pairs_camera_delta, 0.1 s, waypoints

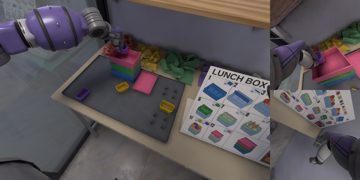R 327 174 227, -9 100 -4, 68 9 73, 46, tips 15 16 124, 21 78 125, 4 78 125, -12 79 122. L -77 -207 636, 5 49 87, -33 83 -45, 0, tips 15 -40 124, 23 -52 125, 6 -54 125, -10 -43 56. Base. Head 24 54. Camera 567, 0 -59 -81

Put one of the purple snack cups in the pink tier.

R: position x=+0 y=+0 z=+0 rotation rx=+0.1 ry=+0.0 rz=+0.0 grip=-1 thumb thumb_x=+0 thumb_y=+0 thumb_z=+1 index index_x=+0 index_y=+0 index_z=+0 middle middle_x=+0 middle_y=-1 middle_z=-1 ring ring_x=+0 ring_y=+0 ring_z=+0 | L: position x=+0 y=+16 z=+22 rotation rx=+1.1 ry=+0.3 rz=+0.4 thumb thumb_x=+2 thumb_y=-16 thumb_z=-6 index index_x=-2 index_y=+8 index_z=-3 middle middle_x=-1 middle_y=+7 middle_z=-4 ring ring_x=+0 ring_y=+0 ring_z=+0 | base forward=+0 left=+0 turn_left=+0.0 | head pan=+0.0 tilt=-0.8
